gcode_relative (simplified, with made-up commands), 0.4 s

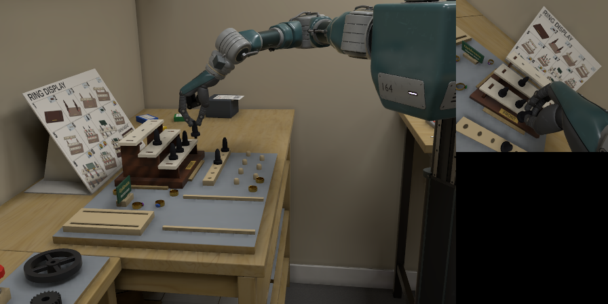R 404 -426 159, 1 -1 -100, 86 -52 1, 3, tips 15 39 124, 24 57 125, 6 56 125, -10 41 58, -22 41 54. Base. Camera 782 802 478, -34 -89 -30, -93 37 -4

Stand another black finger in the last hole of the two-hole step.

G91 G1 X51.7 Y-53.2 Z7.0 A-0.4 B-0.6 C0.1 S0.0
M100 (ring) 0.0 0.2 -1.3
M100 (little) -0.4 1.1 -2.3
